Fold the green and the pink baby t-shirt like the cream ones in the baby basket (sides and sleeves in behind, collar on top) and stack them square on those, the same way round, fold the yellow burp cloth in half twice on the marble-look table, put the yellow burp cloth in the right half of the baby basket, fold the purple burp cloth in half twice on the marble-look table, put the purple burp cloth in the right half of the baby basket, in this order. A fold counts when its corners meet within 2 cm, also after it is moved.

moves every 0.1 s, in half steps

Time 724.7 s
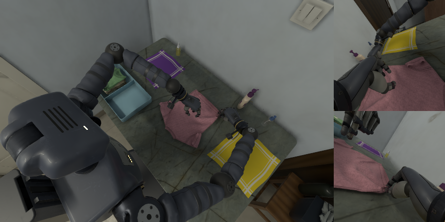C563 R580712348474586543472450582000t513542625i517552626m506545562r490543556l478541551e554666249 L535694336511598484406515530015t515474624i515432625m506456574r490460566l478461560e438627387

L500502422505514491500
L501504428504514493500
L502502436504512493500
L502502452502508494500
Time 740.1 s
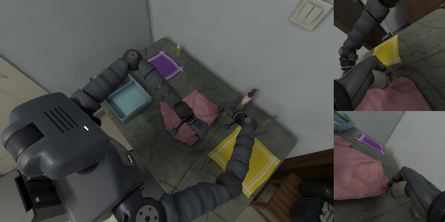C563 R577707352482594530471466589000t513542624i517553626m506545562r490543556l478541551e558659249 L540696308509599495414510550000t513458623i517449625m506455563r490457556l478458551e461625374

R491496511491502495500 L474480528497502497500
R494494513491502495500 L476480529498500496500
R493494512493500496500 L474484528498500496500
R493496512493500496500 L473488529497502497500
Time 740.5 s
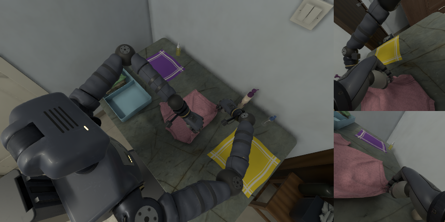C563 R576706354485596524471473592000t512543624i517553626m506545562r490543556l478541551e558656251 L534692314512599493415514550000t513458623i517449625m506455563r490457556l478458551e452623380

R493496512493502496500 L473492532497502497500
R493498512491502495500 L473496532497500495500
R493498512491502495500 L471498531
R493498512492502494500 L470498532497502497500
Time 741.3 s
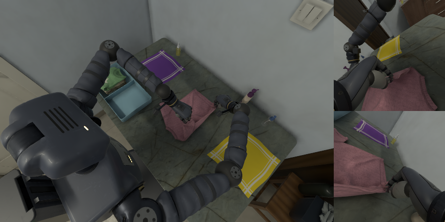C563 R573706359493599512472487595000t512543624i517553626m506545562r490543556l478541551e557651259 L522693328518598489416521551000t513458623i517449625m506455563r490457556l478458551e432625389

R491504511491500495500 L474518528498502496500e467500509
R494506510491502495500 L477522528498502496500
R494506510491502495500 L478524526498500496500
R495506512491502495500 L479528524498500496500
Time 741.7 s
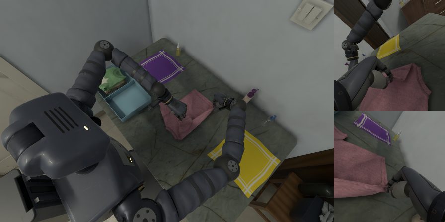C563 R572707361496600505472494596000t512543624i517553626m506545562r490543556l478541551e555649263 L517698334521597487418525551000t513458623i517449625m506455563r490457556l478458551e425626391

R494508510491502495500 L480532520497502495500
R494508508491502495500 L483534520497502495500
R498508506493502496500 L486534517
R498508506493502496500 L490532512497500497500
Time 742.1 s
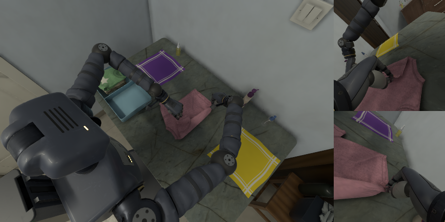C563 R571709363499600499474501596000t512544624i517553626m506545562r490543556l478541551e552648268 L513705338524596485419528552000t513458623i517449625m506455563r490457556l478458551e420631392

R496508505494502495500 L491530511497500497500
R496506505495500496500 L494524508498500496500
R499506502496500499500 L495516503
L499508502
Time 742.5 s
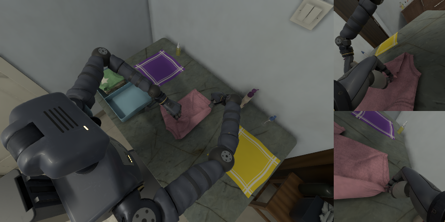C563 R570710363501600495474505596000t512544624i517553626m506545562r490543556l478541551e551648271 L512710339526595484420531551000t513458623i517449625m506455563r490457556l478458551e417637392

hold
hold
hold
R501498498
R503494497501498498500 L500500500498502499500
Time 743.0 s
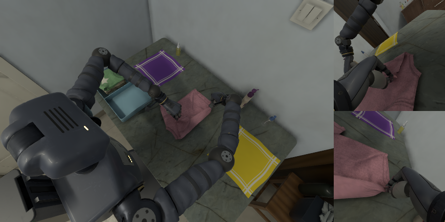C563 R571710363501600495474505596000t512544624i517553626m506545562r490543556l478541551e551648271 L512710339526595484420531551000t513458623i517449625m506455563r490457556l478458551e417637392

R504492495503496500500
R505490494504494501500 L499502502
R506490492504494501500
R509492489504494501500 L499500502498500499500
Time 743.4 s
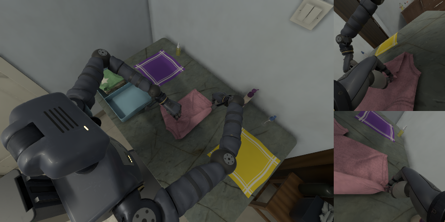C563 R572708362501600498470502595000t512544624i517553626m506545562r490543556l478541551e552648269 L512710340526595483420532552000t513458623i517449625m506455563r490457556l478458551e416640392

R509494489504494501500 L497500503
R509496492504494501500 L497502503500500497500
R511498491504496501500
R512502489506496502500 L499500502498500499500
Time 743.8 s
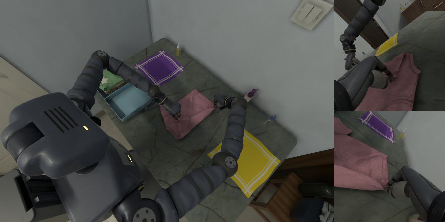C563 R574707360500600502466498594000t512544624i517553626m506545562r490543556l478541551e553649266 L512711340528594482421533552000t513458623i517449625m506455563r490457556l478458551e414641391

R511502491506496502500 L499500502498500499500
R509502492503498503500 L499500502498500499500
R506502492502498501500 L499500502
R504502495502498501500 L499500502498500499500
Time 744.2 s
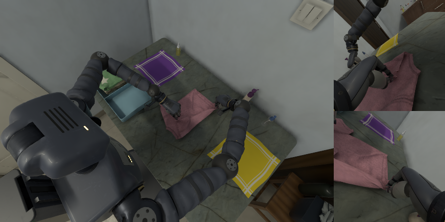C563 R576708358499600505464495593000t512544624i517553626m506545562r490543556l478541551e554650265 L512711341528594481421534551000t513458623i517449625m506455563r490457556l478458551e412643391

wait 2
L498500499
hold
L500500500
Rt509539476i509457472
Rt507527485i506469482m500499503r500499502l500499501
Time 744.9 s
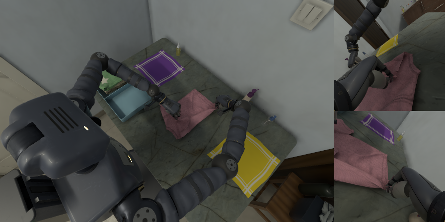C563 R576708358498600505464495593000t512544624i517553626m506545562r490543556l478541551e554650265 L512711341529594481421535551000t513458623i517449625m506455563r490457556l478458551e412644391

Rt504502497i501495496m500498507r500498505l501498506
Rt503483501i498516500m500499507r500496507l501498505
Rt504480501i498519500m500499508r500498507
Rt504479501i498520500m500500505l500500502 Li509540473
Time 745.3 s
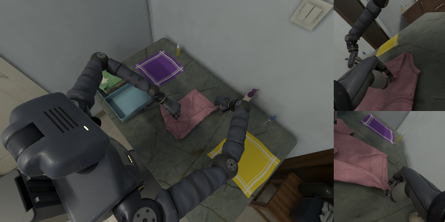C563 R576708358498600505464495593008t515531624i516564625m506543570r490540563l479539556e554650265 L512711341529594481421535551000t513458623i517449625m506455563r490457556l478458551e412644391

Rt500491500i499507500r500501503
Rt500499500m500500502r500500502l500500502
Rt499502500i500498500m500500501
Ri500498500l500500502
hold
Rt500501500
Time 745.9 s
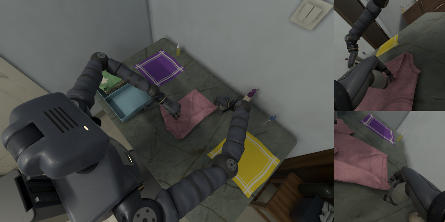C563 R576708358498600505464495593018t515524624i515570625m507543574r490540566l478539559e554650265 L512711341529594481421535551000t512458623i517449625m506455563r490457556l478458551e412644391

hold
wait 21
R498498506 Lt508464479
R494496513 Lt507471485i507532481m500500502r500500501l501501501
R490494518 Lt504492496i502509494m500501506r500503503l501502504
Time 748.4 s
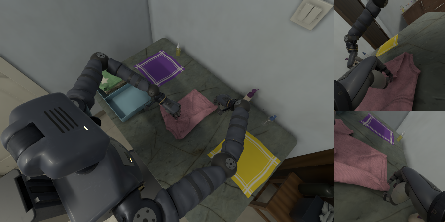C563 R575708360498600505464495593018t515524624i515570625m507543574r490540566l478539559e553650266 L512711341529594481421534551000t512458623i517449625m506455563r490457556l478458551e412644391

R490494518 Lt503513501i499487500m500501511r500502506l500501505
R491494516 Lt503517501i498483500r500501508l501502507
R491496516 Lt503519502i497481500m500500502
R493496515 Lt501509501i499491500m500500502r500500504l501501503
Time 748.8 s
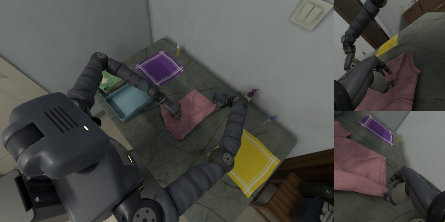C563 R573707363498600505464495593018t515524624i515570625m507543574r490540566l478539559e551649270 L512711341529594481421535551013t515473624i515434625m506456573r490460564l479461558e412644391

R491496514 Lt500502500i500498500l500500501
R495496509 Lt500498500
hold
hold
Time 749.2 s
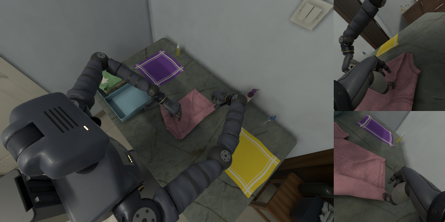C563 R572706365498600505464495593018t515524624i515570625m507543574r490540566l478539559e549649272 L512711341529594481421535551015t515474624i515431625m506457574r490460566l479461559e412644391

hold
R499500502503500500500 L499498502
R497498503503502500500e506492492 L497494503
R495498503504504501500e508494494 L496492505
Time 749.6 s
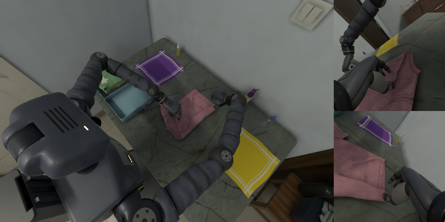C563 R572706366499600506465494593018t515524624i515570625m507543574r490540566l478539559e550648272 L511710341529594481421535551015t515474624i515431625m506457574r490460566l479461559e411644391

R493496505506504502500e508502491 L495490506
R491498508506504502500e505508491 L495488509
R491496511506504502500 L495486509
R492496509506506502500 L495486509502500501500
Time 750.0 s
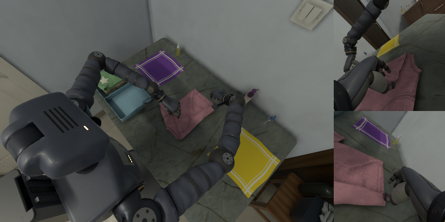C563 R570705368497599511468489594018t515524624i515570625m507543574r490540566l478539559e551649270 L510707343529594481421534551015t515474624i515431625m506457574r490460566l479461559e409643391

R492498506506506502500 L496488507
R495498503 L496490505
R497500503502502501500 L497494503
hold
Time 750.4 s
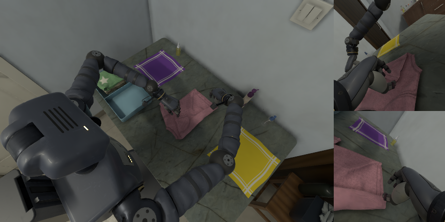C563 R569705369496599513471486595018t515524624i515570625m507543574r490540566l478539559e552650269 L509706344528594482421534551015t515474624i515431625m506457574r490460566l479461559e407642391

hold
hold
R500492487 L499494510i500502500
R502486473503500500500t500506499i501493499m500500499r500500499 L498486524502498501500t500495499i500504499m500500499
R504478459503502500500t500502500i500498500m500501500r500501500 L498478540503498503500t500499500i500501500m499500500
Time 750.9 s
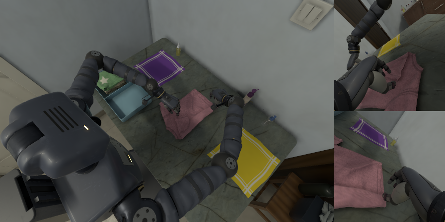C563 R569703367496599514471486595016t515525624i515569625m507543574r490540566l478539559e554649264 L509704347528594482421533551013t515473624i515433625m506457574r490460566l479461559e406642391

R503472447502504501500t500508498i501492498m500500499r500500499l501500499 L500472550503498505500t500494499i500504499m500500499
R499468439t500499500i500501500m500500501r500500501l501500500 L499472560503496505500t500502501i500499501m500500501
R494466435502504501500t500498501e533476421 L501470567503496505500t500496499i500504499m500500499e490480502
R488466437502504501500i499504501e527474421 L504470566505496507500t499503501i499498501m500500501
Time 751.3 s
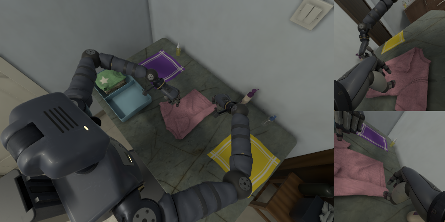C563 R569697354497599515474484595012t515528624i516566625m507543574r490540566l479539559e562646247 L509698360525596485418529550010t515471624i516434625m506457574r490460566l479461559e403639392

R482470440502504501500e520480430 L508472562505496507500
R479476448502502501500e513482438 L513480553504496508500
R473482454502502501500 L518486547505496507500t500502500
R465490458502502501500 L526490540505496507500
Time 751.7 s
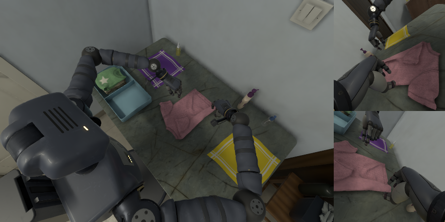C563 R564691342497598517476483596015t515526625i515568625m507543574r490540566l479539559e565642233 L512693372520597489415523548013t515473625i515433626m506457574r490460566l479461559e406636392

R458492462 L531496534503496505500
R447494466 L535500530503496505500
R438496468 L535502530503496505500
R429498472499498502500e501486480 L537502531503496505500
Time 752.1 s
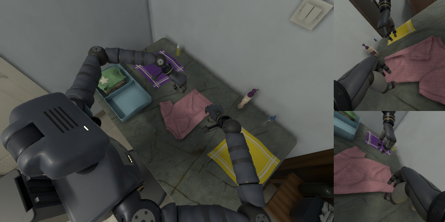C563 R553690334497598518477482596015t515526625i515568625m507543574r490540566l479539559e566640224 L519693380516598492413518546014t515474625i515433626m506457574r490460566l479461559e414636392

R423496477 L537504531503496505500
R423496482500498500500 L537504531503496505500
R422500487 L535504530503496505500e545496493
R426500495499498502500 L532504527505496504500e545494493
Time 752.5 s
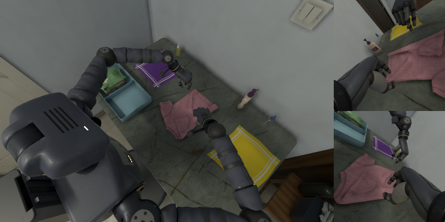C563 R536689330496598518476482595015t515526625i515568625m507543574r490540566l479539559e566638222 L527694386512599494411513544014t515474625i515433626m506457574r490460566l479461559e424636391

R432498503 L531504526505496504500
R443498512500498500500 L524508521503496505500
R452500523500496500500 L521508518
R460502529497496500500 L520506517503498503500
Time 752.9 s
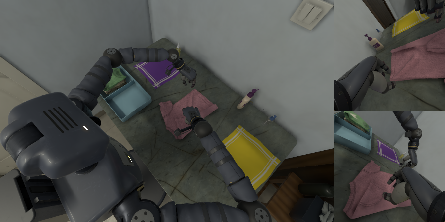C563 R523689332496598517474482595015t515526625i515568625m507543574r490540566l479539559e566639229 L533695392508600496410509542014t515474625i515433626m506457574r490460566l479461559e432636389

R462504533497496500500 L518508513
R462508536498496499500 L518508513502498501500
R459510539498496499500e491504558 L518510510500498503500
R457512542498496499500e488502561 L518510510
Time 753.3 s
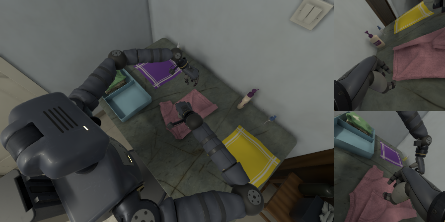C563 R514691340496599515471484594015t515526625i515568625m507543574r490540566l479539559e564640241 L537697394507600497409507541014t515474625i515433626m506457574r490460566l479461559e438638387

R456514546497496500500 L516512509502498501500
R454516548497496500500 L515512507502498501500
R453518549498496499500 L515514507
R451520552498496499500 L516514503502500501500
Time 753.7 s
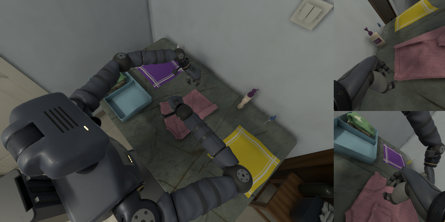C563 R504694351496599513468487594015t515526625i515568625m507543574r490540566l479539559e560643256 L540700396506600498409506540014t515474625i515433626m506457574r490460566l479461559e444640384

R449522554498496499500 L513514500503498503500
R455520551498496499500 L510512501
R461518543498496499500 L506512500500498503500
R470514532e474502541 L504510498
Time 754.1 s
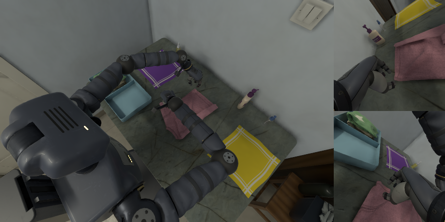C563 R494699362496599510465489593015t515526625i515568625m507543574r490540566l479539559e552646270 L542703396504600499408504539014t515474625i515433626m506457574r490460566l479461559e447641382

R478510523 L503506500
R490504512500500500500 L501502498
R497500503
hold
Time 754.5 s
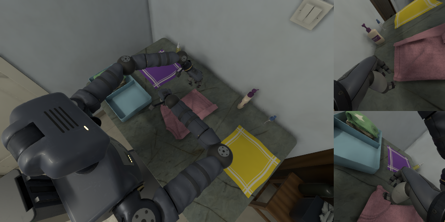C563 R491700365496599510464489593015t515526625i515568625m507543574r490540566l479539559e549646274 L543704396503600499408504539014t515474625i515433626m506457574r490460566l479461559e448642382

hold
R499504502 L501502498
R497510503498500499500 L501506498
R497516503496500499500 L501510498502500501500
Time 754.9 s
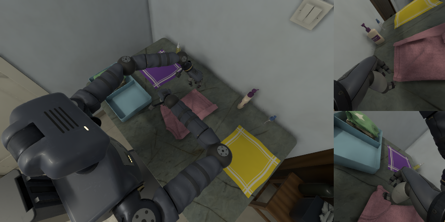C563 R491702365497600509464490593015t515526625i515568625m507543574r490540566l479539559e549646274 L543705396503600499408503539014t515474625i515433626m506457574r490460566l479461559e448642382

R496520505496500499500 L500514497e507498498
R495524506494500498500 L501518496500502503500
R494528508494500498500 L503520497
R495530509494500498500 L500522497
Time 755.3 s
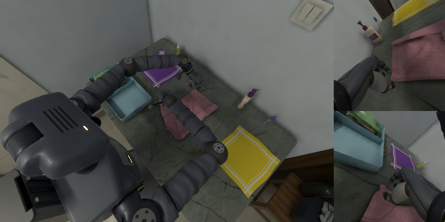C563 R490708367498600505464495593015t515526625i515568625m507543574r490540566l479539559e546648277 L543709395502600499408502540014t515474625i515433626m506457574r490460566l479461559e450643381

R494528508494500498500 L500522497502500501500
R495524506494500498500 L501518496503502503500
R496520505 L501514496
R499516504498500499500 L501512498
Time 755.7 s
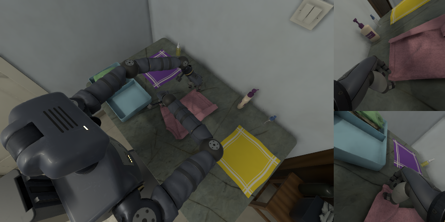C563 R489713368499600501464499593015t515526625i515568625m507543574r490540566l479539559e543650280 L543713395501600500409500541014t515474625i515433626m506457574r490460566l479461559e451645379

R497512503498500499500 L500508500
R499506502498500499500 L500504500
hold
hold
hold
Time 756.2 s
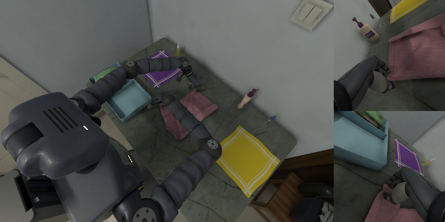C563 R489714368500600500464500593015t515526625i515568625m507543574r490540566l479539559e542651280 L543714395501600500409500540014t515474625i515433626m506457574r490460566l479461559e452646379

hold
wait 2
R500502500 L501502498
L501506498
R498502499 L498508499
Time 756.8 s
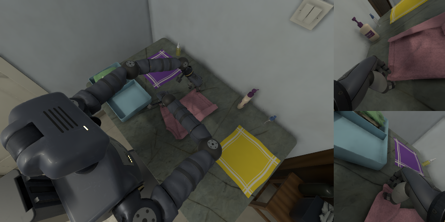C563 R489714368500600500464500593015t515526625i515568625m507543574r490540566l479539559e542651280 L544715395501600500409501540014t515474625i515433626m506457574r490460566l479461559e452646379

R498502499 L498508499
R500504500
L500508500
R500504500
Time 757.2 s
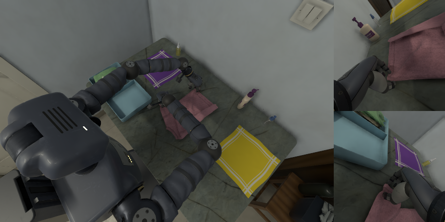C563 R488715368500600500464500593015t515526625i515568625m507543574r490540566l479539559e542651280 L544715395501600500409501540013t515474625i515433625m506457574r490460566l479461559e452647379

L497510500
L497510500i500499500
Rt500500499
R502504501 Li501500500
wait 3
R500504500
R500506500t500501501 Li500499500
hold
R502506501
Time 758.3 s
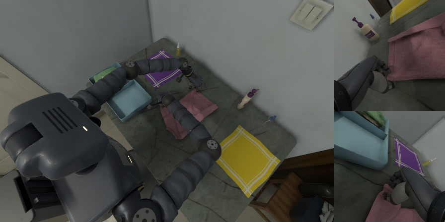C563 R488715368500600500464500593015t515526624i515568625m507543574r490540566l479539559e542652280 L544715395501600500408501540014t515474624i515433625m506457574r490460566l479461559e452647379

hold
hold
Li499499501
hold
hold
L499512502
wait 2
Rt501505500i500497500 Lt500495500i500504500
R503506500t500506500i500496500 L500510500i500505500
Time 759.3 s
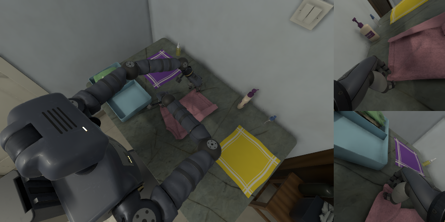C563 R488715368500600500464500593013t515527625i515567625m507543574r490540566l479539559e542651281 L544715395502600500409501540011t515471624i515435626m506457574r490460566l479461559e452647379

R503506497i500496500 L501512498t500495500i501506500
R503506497t500506500i500495500 Lt500495500i501506500
R503508497t500505500i500495500 L498512499t500495500i501506500
R503508497t500505500i500495500 L500512497t500495500i501506500
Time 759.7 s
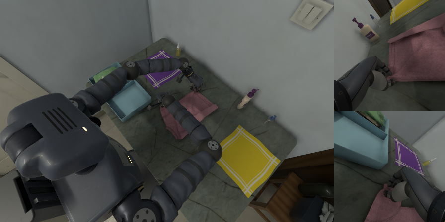C563 R489715367500600500464500593005t515533625i515561625m507543574r490540566l479539559e542652280 L544715394502600500409501540001t515465625i516441626m506457574r490460566l479461559e452647378

R503508497t500506500i500495500 Lt500495500i501506500
R503508497t501506500i501495500 L500512500t500495500i501506500
R504508495t501506499i501495500 L501512498t500495500i501506500
Rt501507499i501494500 Lt500495500i501507499
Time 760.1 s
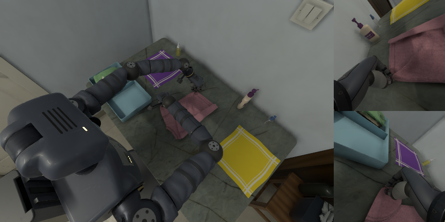C563 R489715366500600501464500593000t515539625i516556626m507543574r490540566l479539559e543652279 L545715393501600500408501540000t515462625i516447626m506457574r490460566l479461559e453647378

R503508497t500507500i500495500 L500512497t500493499i501506498
R504506495i501493499 L500512497t500490497i501509497
R504508495t501502499 L503510497t503473489i505525489m500500497r500500498l500500498
Rt502517493i504478492m500500498r500500498l500500499 Lt505459478i508538477r500500497l501500497
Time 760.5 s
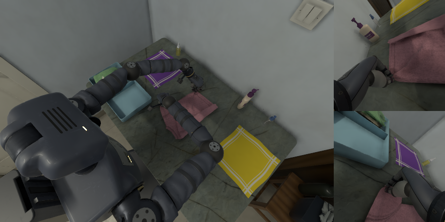C563 R489715366500600501464499593000t515541625i516556627m507543574r490540566l479539559e543652278 L545715393501600501408501540000t515461625i517448626m506457573r490460565l478461558e454647378

Rt504532483i507463481m500500497r500500497l500500497 Lt507454473i510542472m500500497
Rt507543474i510455471m500500497 L498510499499500502500m500500497r500500497l501499497
Ri510456471m500500497r500500497l501500497 Lm500500497r500500497
Rm500500497r500500497 Lm500500497l500500498
